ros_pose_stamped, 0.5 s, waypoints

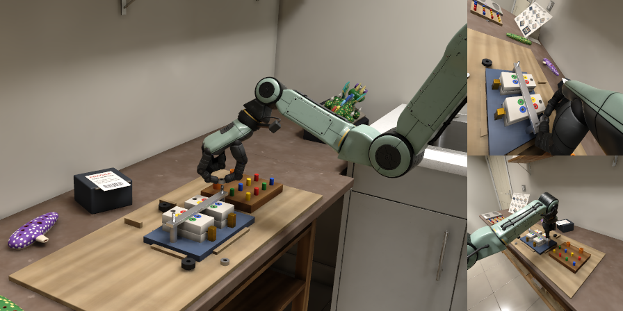R 624 236 904, 0 0 -100, 51 86 0, 5, tips 23 38 128, 24 71 130, 8 54 76, -14 52 67. Base. Camera -459 1140 1477, 71 -62 -33, -64 -76 5
pose: {position: {x: 0.6238, y: 0.2363, z: 0.9038}, orientation: {x: 0.262, y: 0.965, z: -0.002, w: 0.001}}
gripper: {position: 0.0054}
thumb: {thumb_x: 0.0226, thumb_y: 0.0382, thumb_z: 0.1283}
index: {index_x: 0.0241, index_y: 0.0709, index_z: 0.1303}
middle: {middle_x: 0.0084, middle_y: 0.0544, middle_z: 0.0760}
ring: {ring_x: -0.0137, ring_y: 0.0521, ring_z: 0.0669}
base: {forward: 0.0000, left: 0.0000, turn_left: 0.000}

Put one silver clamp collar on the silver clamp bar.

pose: {position: {x: 0.6232, y: 0.2354, z: 0.9000}, orientation: {x: 0.266, y: 0.964, z: 0.004, w: 0.009}}
gripper: {position: 0.0000}
thumb: {thumb_x: 0.0225, thumb_y: 0.0454, thumb_z: 0.1251}
index: {index_x: 0.0261, index_y: 0.0619, index_z: 0.1253}
middle: {middle_x: 0.0084, middle_y: 0.0545, middle_z: 0.0760}
ring: {ring_x: -0.0137, ring_y: 0.0521, ring_z: 0.0668}
